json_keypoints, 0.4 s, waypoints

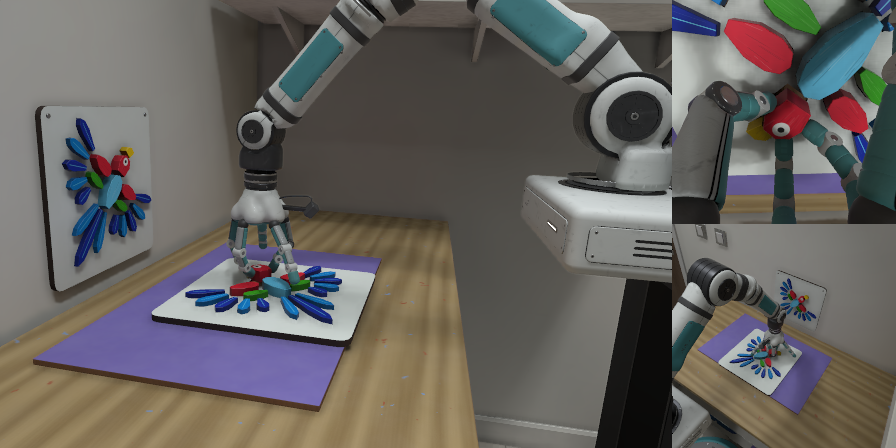R 630 -47 51, 0 0 -100, 84 55 0, 33, tips 0 -24 147, 105 -35 135, 15 20 146, -14 20 147, -109 -35 133. Base. Camera 335 817 350, 17 -96 -23, -98 -18 5
{"arm": {"points": [629.5, -47.2, 170.7, 607.7, -61.3, 50.6, 651.8, -32.4, 50.7], "thumb": [0.0, -24.2, 146.6], "index": [104.9, -34.5, 135.1], "middle": [14.6, 20.0, 146.4], "ring": [-14.1, 19.6, 147.0], "little": [-108.9, -35.3, 132.9]}, "base": [0.0, 0.0, 0.000]}

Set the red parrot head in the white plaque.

{"arm": {"points": [629.8, -47.1, 168.1, 614.3, -57.2, 48.1, 645.6, -36.8, 48.1], "thumb": [0.0, -22.1, 145.7], "index": [105.0, -34.6, 135.0], "middle": [13.5, 18.3, 146.0], "ring": [-12.4, 17.6, 146.0], "little": [-109.4, -35.3, 132.6]}, "base": [-0.1, 0.2, 0.000]}
